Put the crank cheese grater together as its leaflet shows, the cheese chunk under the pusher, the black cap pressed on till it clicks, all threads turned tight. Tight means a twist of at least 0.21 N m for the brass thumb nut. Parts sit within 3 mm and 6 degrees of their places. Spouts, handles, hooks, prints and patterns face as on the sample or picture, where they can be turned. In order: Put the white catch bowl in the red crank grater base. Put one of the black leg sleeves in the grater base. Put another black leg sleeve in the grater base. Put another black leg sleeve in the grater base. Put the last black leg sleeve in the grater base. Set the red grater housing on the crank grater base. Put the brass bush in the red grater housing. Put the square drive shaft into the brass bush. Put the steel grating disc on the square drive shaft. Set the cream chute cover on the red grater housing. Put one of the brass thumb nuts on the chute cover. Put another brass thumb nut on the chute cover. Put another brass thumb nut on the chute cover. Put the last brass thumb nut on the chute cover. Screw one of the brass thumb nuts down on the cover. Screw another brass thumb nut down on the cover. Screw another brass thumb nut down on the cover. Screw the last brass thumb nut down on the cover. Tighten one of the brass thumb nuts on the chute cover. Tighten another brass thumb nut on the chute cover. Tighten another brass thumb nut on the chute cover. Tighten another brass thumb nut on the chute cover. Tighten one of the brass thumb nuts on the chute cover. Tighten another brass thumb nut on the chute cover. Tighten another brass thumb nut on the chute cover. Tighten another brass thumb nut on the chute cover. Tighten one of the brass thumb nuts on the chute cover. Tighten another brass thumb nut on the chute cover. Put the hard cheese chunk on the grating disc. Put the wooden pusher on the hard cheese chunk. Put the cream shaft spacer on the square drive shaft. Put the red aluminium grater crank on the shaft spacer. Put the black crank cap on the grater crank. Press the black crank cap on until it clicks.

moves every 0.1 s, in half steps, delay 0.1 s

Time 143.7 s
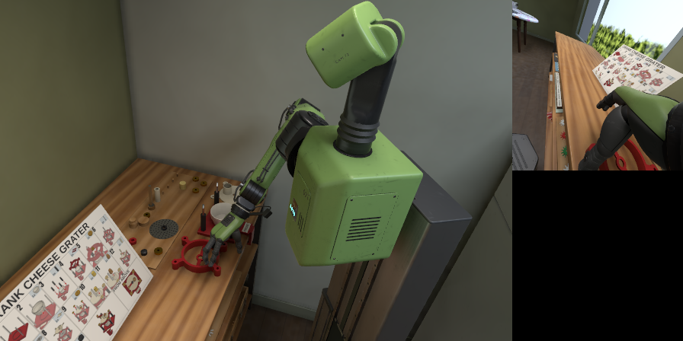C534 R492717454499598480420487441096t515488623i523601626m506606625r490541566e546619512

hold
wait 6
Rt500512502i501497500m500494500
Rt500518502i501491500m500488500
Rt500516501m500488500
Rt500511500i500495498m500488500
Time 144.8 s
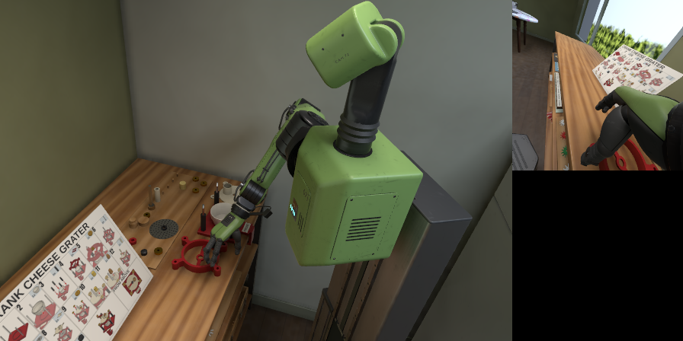C534 R492717454499598480420487441076t515503625i524592627m506595625r490541566e546619512

Ri500493499m500489500
Rt500506500i500501500m500498500
Rt500501500i500499500m500499500
Rt500501500m500499500
Rt500504500i500496500m500496500r500500499
Rt501509500i500494500m500494499r500500497
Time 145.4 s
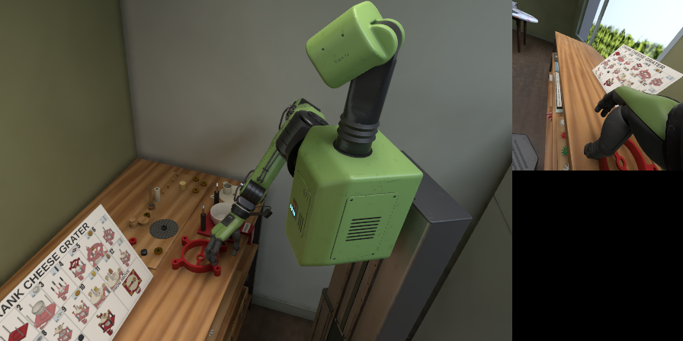C534 R492717454499598480420487441062t515510624i524589626m506586625r490541566e546619512

R499502503t500498500i500496500m500499500r500499500
R501506513505496502500r500500501
R499512526510490506500r500500502
R497518539514486508500
R494522551517484509500
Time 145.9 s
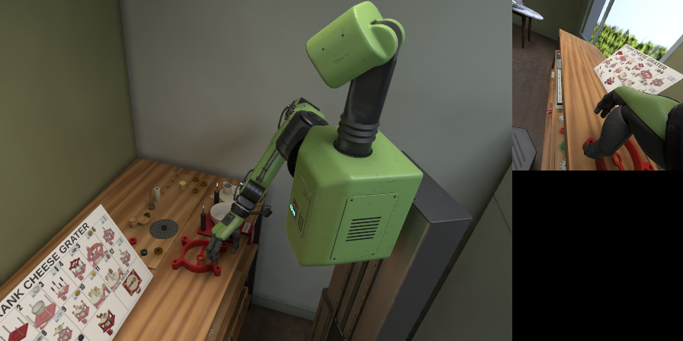C534 R492719459497599486425488435061t515509624i524585626m506585625r490540566e545618513

R494526563522480511500
R494526570523476512500
R493524573524476514500
R492522571525482511500
R493524561521496509500
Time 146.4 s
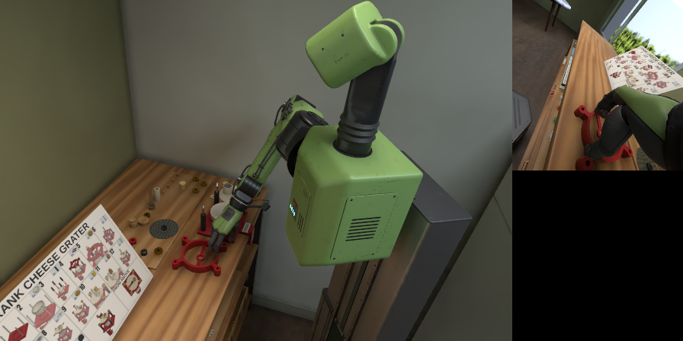C534 R490726478487599505440496420061t515509624i524585626m506585625r490540566e542617513

R494526547517508506500
R498524524509520504500
R499518507503524501500
R499514498500520500500
R498510497500512500500
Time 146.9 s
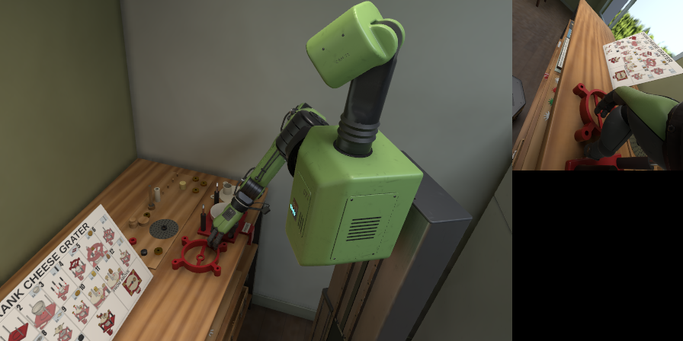C534 R489731485486598514429500430061t515509624i524585626m506585625r490540566e549623510

R499504498500506500500
hold
R500500500
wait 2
R500504500500504500500
R498508501500510500500
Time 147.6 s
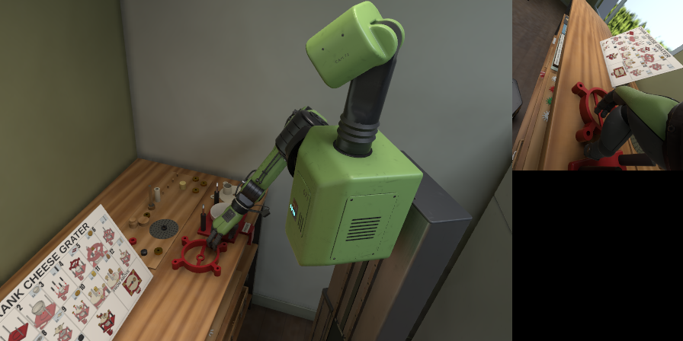C534 R489732485486598515427500432061t515509624i524585626m506585625r490540566e550625510

R497512499502516499500
R497514499502518499500
R499518498500518500500
R499518498500518500500
R499516498500514500500
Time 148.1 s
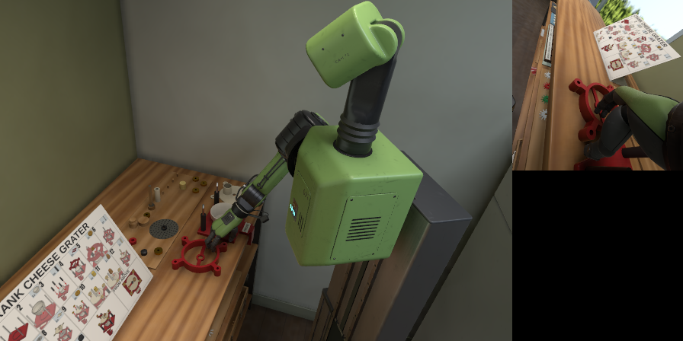C534 R488736485488598517417500444061t515509624i524585626m506585625r490540566e555631506

R499512498500510500500
R500508500500506500500
R499506498500504500500
hold
hold
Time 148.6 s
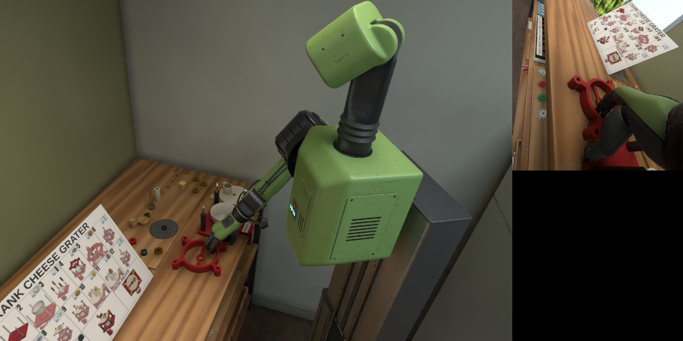C534 R488739485490598518413500450061t515509624i524585626m506585625r490540566e557634503

R500500500500500500500
hold
Rt500505500i500496500m500496500
Rm500495500
Rt500505500i500495500m500495500
Rt500504500i500495500m501495500
Rt500504500i500495500m501495500
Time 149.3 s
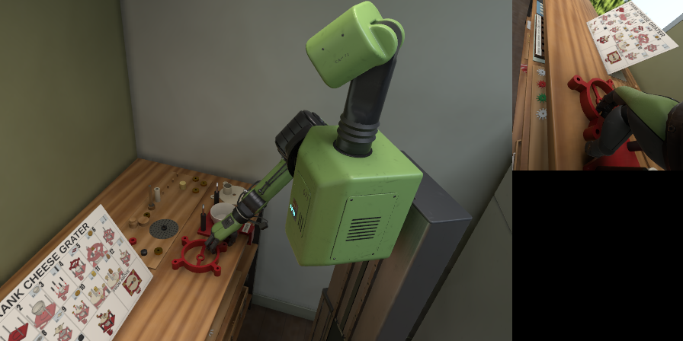C534 R488739485490598518413500450050t515514624i524579626m506579626r490540566e557634503

Rt500504500i500495500m500495500
Rt500504500i500495500m500495500
Rt500504500i500499500m500499500
Ri500497499m500497499
Rt501515497i499492498m500493497r500500498
Rt502525494i499487497m499487496r500500497
Rt502528492i499486497m499486496
Rt502528492i499484497m499485496r500500497
Rr500500497
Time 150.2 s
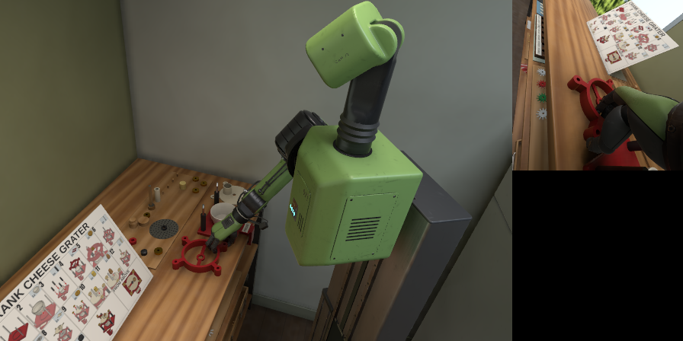C534 R488739485490598518413500450039t515520624i524574625m506574625r490540563e557634503

hold
Rt502528492r500500497
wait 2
Rr500501498
hold
R500498500
R500496500500498500500r500501498
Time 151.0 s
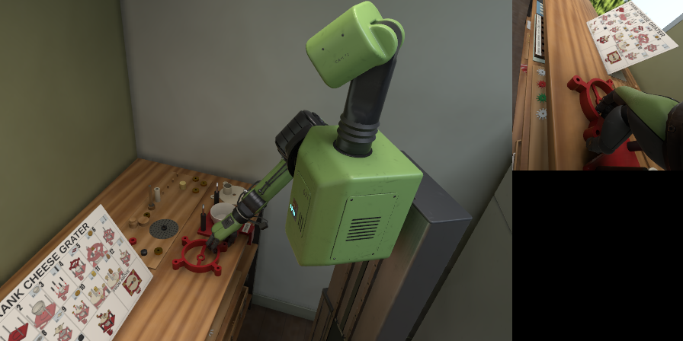C534 R488739485490598518413500450039t515519624i524573625m506573625r490541557e557634503

R500494500500496500500
R499490498500494500500
R499488498500490500500
R499484498500486500500
R502480499500482500500
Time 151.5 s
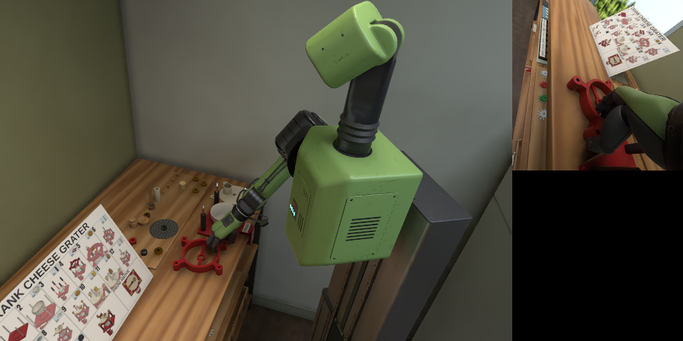C534 R488736485489598518417500444039t515520624i524574626m507574626r490542556e555631506

R500478500500476500500
R500476500498472501500
R499474498498470501500
R499476498498470501500
R499480498499472503500
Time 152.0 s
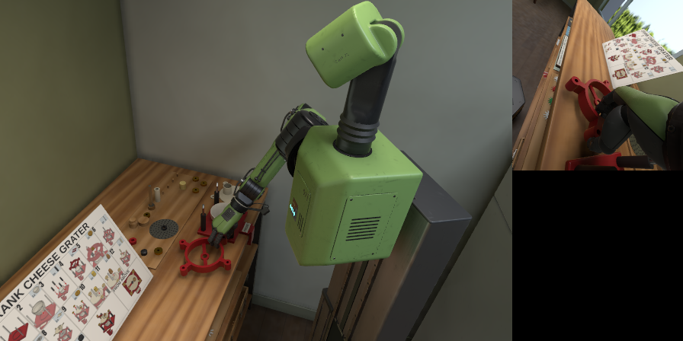C534 R488730485486598515432501427039t514520624i524574626m507574626r490542556e548622511

R500484500499476503500
R502488499498482501500
R502492499500488500500
R499496498498494501500t505528492i498485496r500501500
R499498498
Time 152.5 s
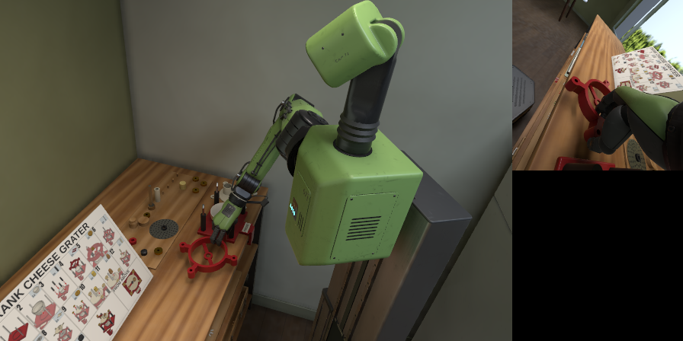C534 R488727485483598512446501416039t514520624i524574626m507574626r490542556e540616514

hold
hold
hold
hold
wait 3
R485500502502504503500
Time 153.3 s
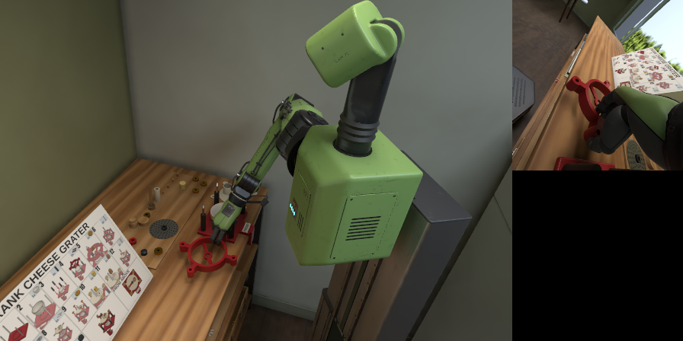C534 R488727485483598512445500416039t514520624i524574626m507574626r490543556e541616514

R467498503504510507500
R447496504508514509500
R434494505510518513500t505527492i498484496m499484494
R420490508511524515500
R413484508512528516500
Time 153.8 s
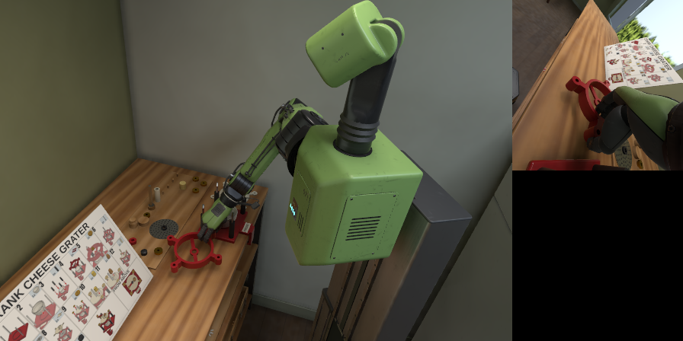C534 R474726488477595523434502425039t515520624i524574625m507574626r490543556e540621512

R411478509512530516500
R413476508510532517500
R414470507507532517500
R416466506504532516500
R419462507504532516500
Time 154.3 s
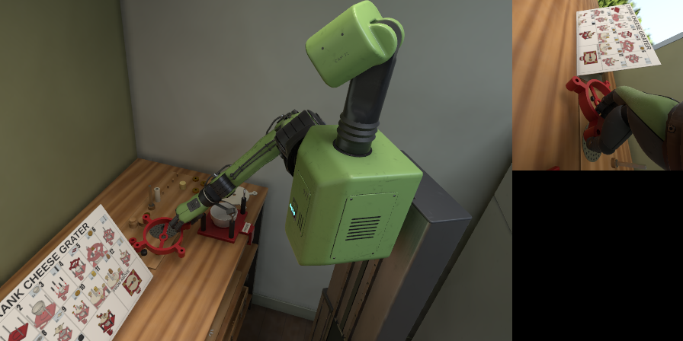C534 R451718491474589538415498447039t515520624i524573625m507574626r490543556e538631508

R424460504504534516500
R428456502502534515500
R429452501501534513500
R433446499498534513500
R436442497498534513500
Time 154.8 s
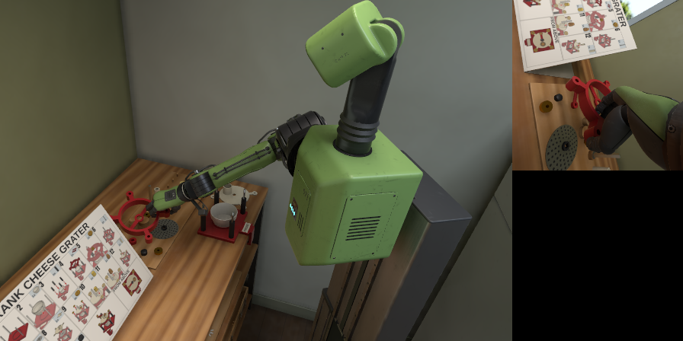C534 R435708493478586547404490473039t515520624i524573625m507574626r490543556e533640504

R441440494495534512500
R448436493494534510500
R452432493492534509500
R458430491492532509500
R465428487489532509500
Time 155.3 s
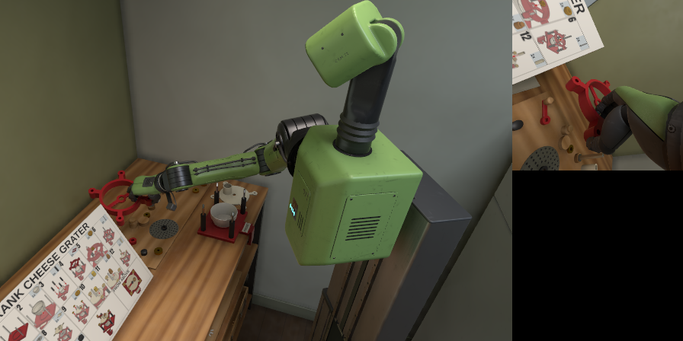C534 R422693490487587547402482506039t515520624i524573625m507574626r490543556e523650495

R471426484486532508500
R475424480485532506500
R482424476484530504500
R486422471482530505500
R491420468481530504500
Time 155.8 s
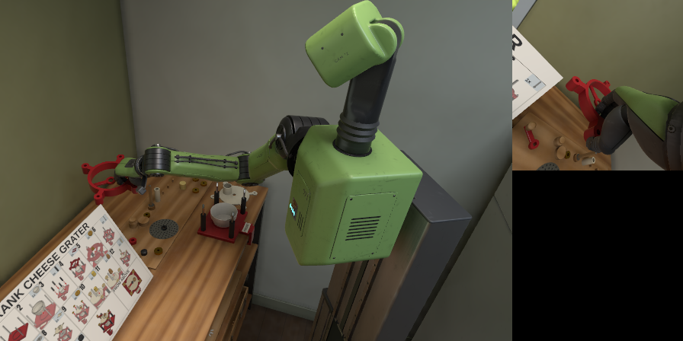C534 R415675484496592538409481537039t516520624i524573625m507574626r490543556e507655486

R495418464479528503500
R502424460479524503500
R515452453485512502500
R526484449489498501500
R529504458496492500500
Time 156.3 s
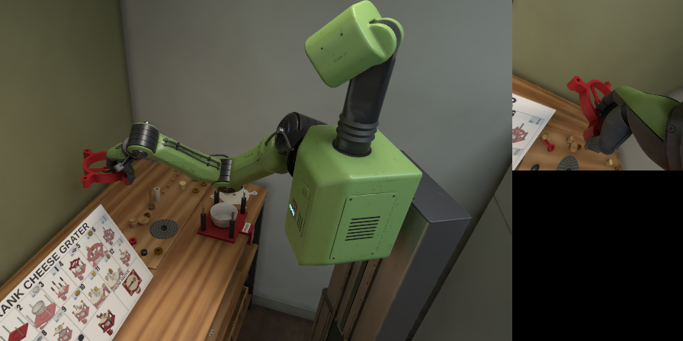C534 R416659471501598521418488556039t517520624i524573625m507573625r490543556e492655475

R525512472498490501500t502528493
R513508486
R504502495
hold
hold
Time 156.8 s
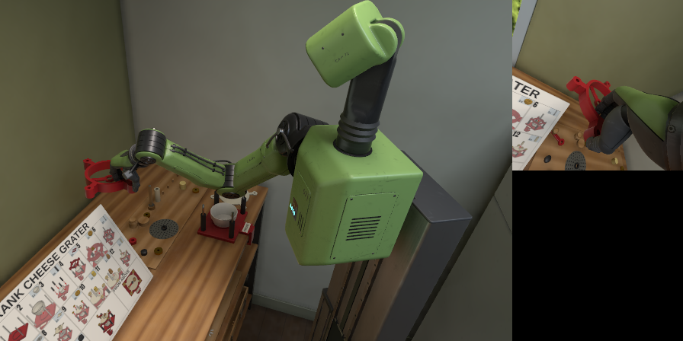C534 R419661466500598520415489552039t516520624i524573625m507573625r490543556e494658473

hold
hold
R503494501504500503500
R504494503e502498503
hold
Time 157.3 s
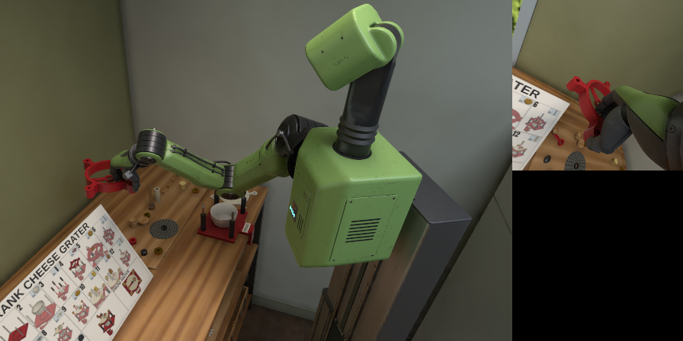C534 R420661467500598521415489552039t516520624i524573625m507573625r490543556e494659474

hold
hold
hold
R500496500 B500500501
B500500505
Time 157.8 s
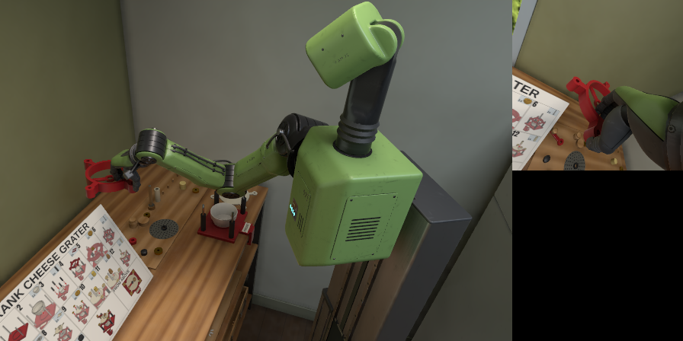C534 R420661467500598521415489552039t515520624i524573625m507573625r490543556e494658474

B500500513
Rt502528492 B500500524
B500500534
B500500543
R499496498 B500500550
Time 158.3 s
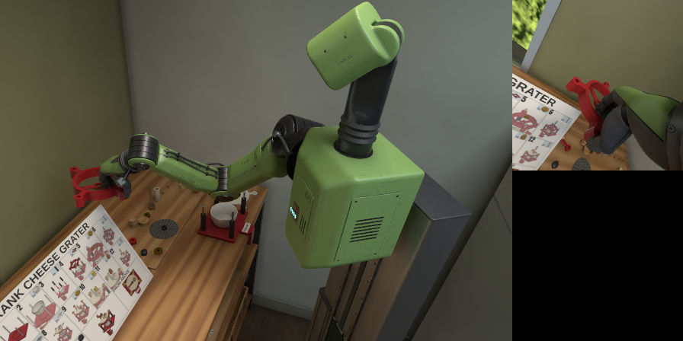C534 R413661453498598521411489544039t515520624i524573625m507573625r490543556e487658467

B500500558
R502496499 B500500565
B500500570
R501496498502498501500 B500500574
B500500578
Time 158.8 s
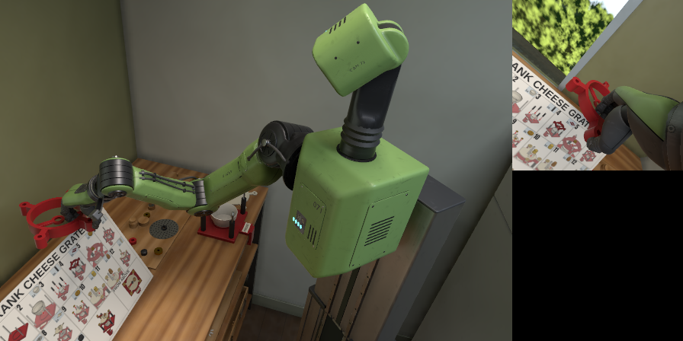C534 R403661415493598520403489520039t515520624i524573625m507573625r490543556e471658447

B500500582
B500500583
B500500583
B500500582
B500500580
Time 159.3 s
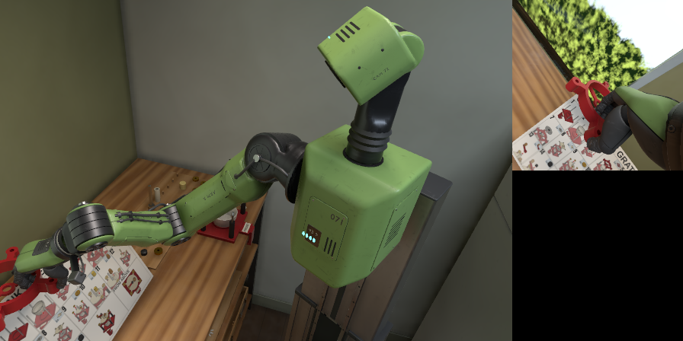C534 R404661367487598517401489489039t514520624i524573625m507573625r490543556e459658417

B500500576
B500500571
B500500565
B500500559
R501496504 B500500552
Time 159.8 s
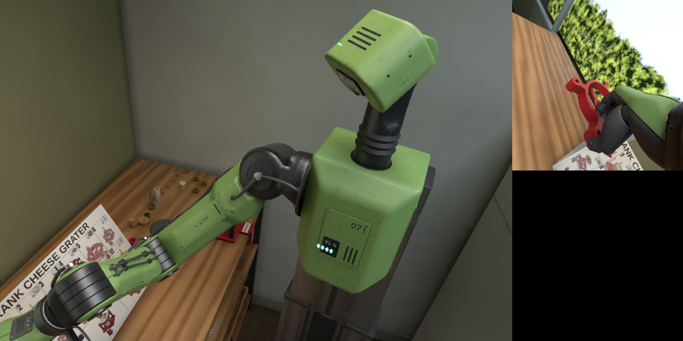C534 R416661328483598513407489464038t514520624i524573625m507573625r490543556e457658391

R500496504498502504500 B500500544
B500500535
B500500525
Rt505528493i499485497 B500500516
R500498504
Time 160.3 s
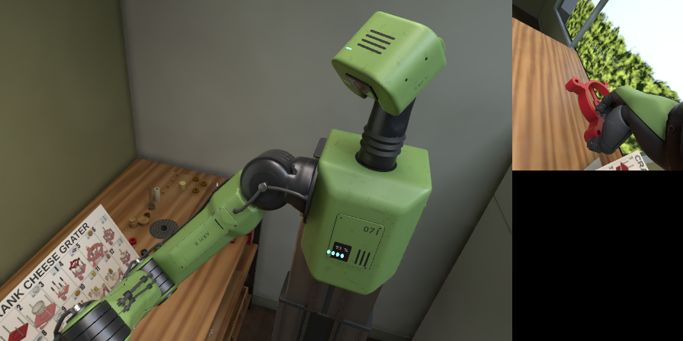C534 R425661311482598510412488454038t514520624i524573625m507573625r490543556e458658379

hold
hold
hold
hold
hold
R502498501499500502500 B504500500
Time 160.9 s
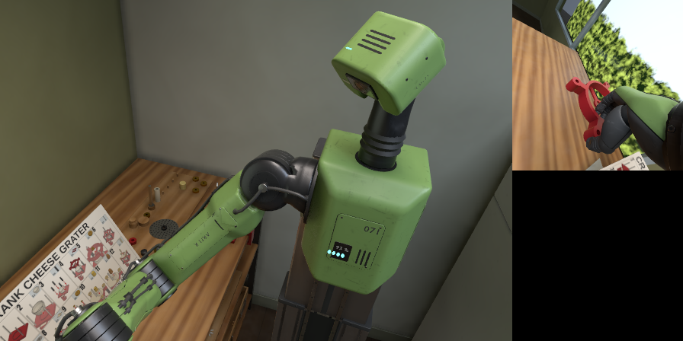C534 R425661312481598510412488454039t515520624i524573626m507573625r490543556e458658379

B515500499
B531500499
R498500492 B545500498
B553500497
B556500496
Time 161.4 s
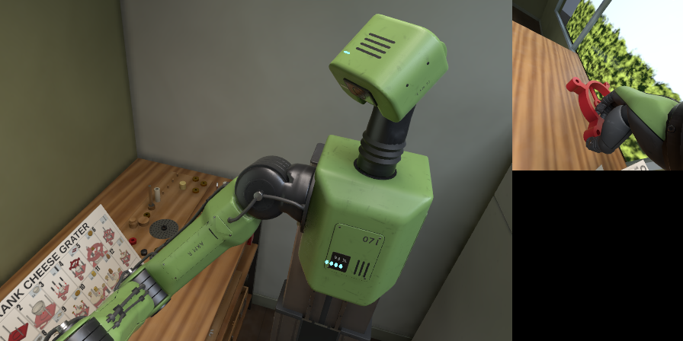C534 R421661299482598510412488454039t516520624i524573626m507573625r490543556e452658363

B553500497
B544500497
B530500498
B515500499
B503500497
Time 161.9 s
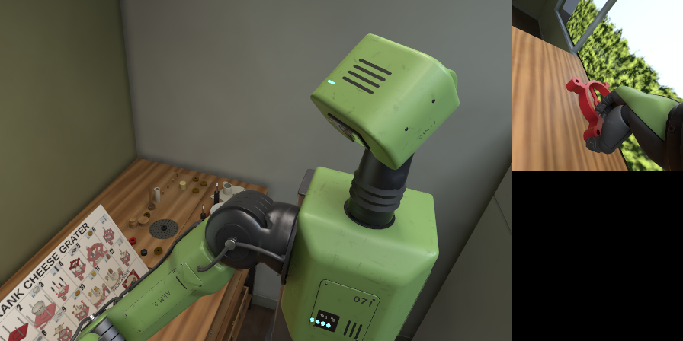C534 R412661277482598511411489455039t516520624i524573626m507573625r490543556e445658345

B499500493
B499500486
B500500480
B500500473
R497498501t502528492m499486495 B500500467
